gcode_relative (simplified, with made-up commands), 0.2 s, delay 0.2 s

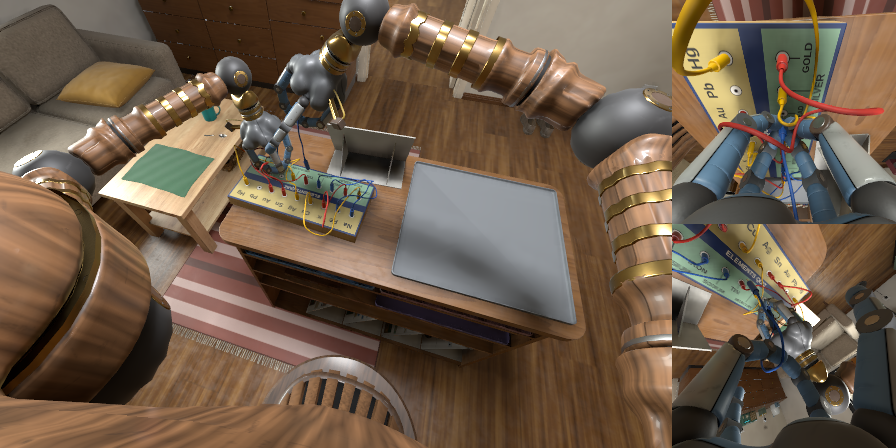R 637 310 293, 2 57 -82, 3 82 57, 0, tips 0 -7 164, 115 0 177, 0 7 165, -115 0 177. L 658 393 82, -2 -26 -97, 73 65 -19, 5, tips 0 12 178, 15 0 179, 0 -13 178, -10 0 178. Base. Camera 105 25 723, 52 17 -83, 31 -95 0

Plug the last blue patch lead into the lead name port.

T1 G91 G1 X-0.4 Y-0.5 Z-0.3
T2 G91 G1 X0.0 Y0.0 Z0.0 A0.0 B0.0 C0.0 S0.0
